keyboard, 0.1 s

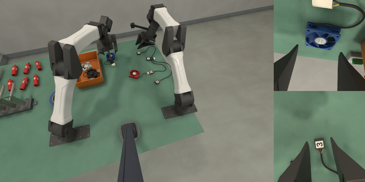R 5 555 665, -42 90 -13, -30 0 95, 40. L -191 581 617, -7 86 51, -99 2 -16, 75. Camera 627, 0 88 48, 100 0 0

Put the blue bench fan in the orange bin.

R> x1 L> f8 w1
